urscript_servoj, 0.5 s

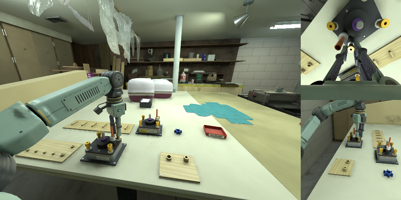R joints -47 123 72 87 57 107 -161, 691 -45 96, -1 1 -100, 94 35 0, 18. Torso joints 598. Base. Camera 243 -35 375, 89 -36 -28, -37 -93 0
servoj([-0.8249, 2.1441, 1.2594, 1.5210, 0.9861, 1.8662, -2.8014])
rq_move(218)
set_torso([0.598])
set_base([0.000, 0.000, 0.0000])

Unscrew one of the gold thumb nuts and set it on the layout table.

servoj([-0.8220, 2.1610, 1.2514, 1.5004, 0.9766, 1.8737, -2.8093])
rq_move(229)
set_base([0.000, 0.000, -0.0004])
